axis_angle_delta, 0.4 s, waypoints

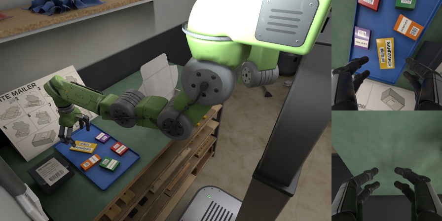R 511 -469 125, 41 1 -91, -1 100 0, 35, tips 18 -26 147, 18 25 146, -18 25 146, -18 -25 146. L 634 319 93, 5 1 -100, -31 95 -1, 82, tips 18 49 147, 18 -49 147, -18 -49 147, -18 49 146. Base. Camera -83 571 727, 49 -61 -62, -79 -61 -4

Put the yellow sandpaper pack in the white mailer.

right position: -0.1 0.0 0.1; index: 0.0 0.0 0.0; middle: 0.0 0.0 0.0; ring: 0.0 0.0 0.0
left position: 0.9 0.0 -0.2; rotation: -0.06 0.43 0.90 6.7; gripper: 8.5; thumb: 0.0 0.1 0.0; index: 0.0 -0.1 0.0; middle: 0.0 -0.1 0.0; ring: 0.0 0.1 0.0
base: 0.0 0.0 0.0
